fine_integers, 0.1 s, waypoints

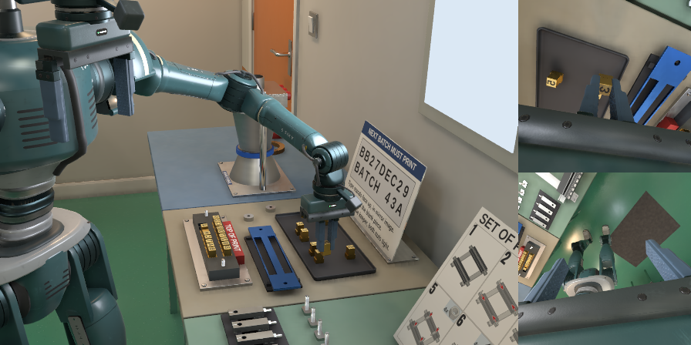R 370 -192 520, 0 0 -100, 0 -100 0, 110. L 456 410 73, 0 0 -100, -68 -73 0, 15. Base. Camera 887 -752 749, -42 82 -38, 89 46 0
36973,-19161,52008,-31412,-3,-2,11000,45637,41036,7295,29206,-11543,52,1499,0,0,0

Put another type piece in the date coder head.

36953,-19161,51910,-31412,-3,-7,11000,43113,41030,8670,29250,-11570,-139,0,60,-30,-6
